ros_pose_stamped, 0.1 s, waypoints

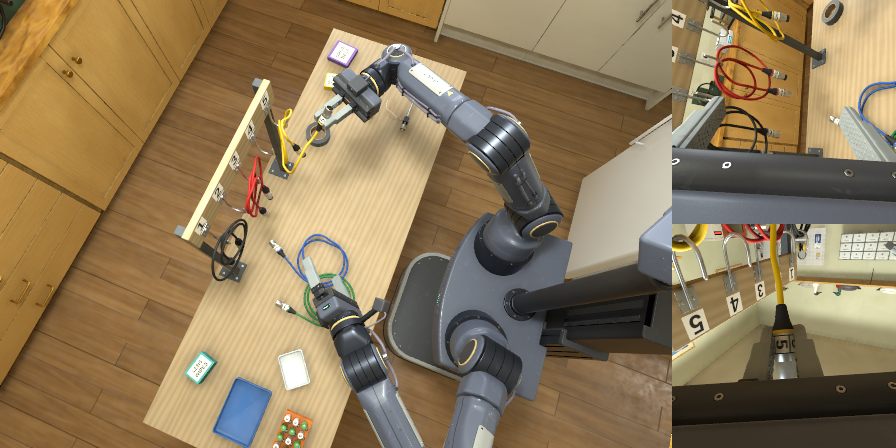R 603 -139 433, 45 89 5, -89 45 -3, 17. L 487 158 334, 64 -66 -39, -53 -1 -85, 110. Base. Camera 403 282 1222, 11 -26 -96, -93 -37 -1
right_pose: {position: {x: 0.6029, y: -0.1386, z: 0.4327}, orientation: {x: -0.371, y: 0.580, z: 0.370, w: 0.623}}
right_gripper: {position: 0.0174}
left_pose: {position: {x: 0.4869, y: 0.1576, z: 0.3344}, orientation: {x: -0.462, y: 0.694, z: -0.542, w: 0.103}}
left_gripper: {position: 0.1100}
base: {forward: 0.0000, left: 0.0000, turn_left: 0.000}

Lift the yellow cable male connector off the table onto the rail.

right_pose: {position: {x: 0.6039, y: -0.1486, z: 0.4339}, orientation: {x: -0.327, y: 0.569, z: 0.395, w: 0.642}}
right_gripper: {position: 0.0011}
left_pose: {position: {x: 0.4868, y: 0.1583, z: 0.3345}, orientation: {x: -0.462, y: 0.694, z: -0.542, w: 0.103}}
base: {forward: 0.0005, left: -0.0008, turn_left: 0.000}
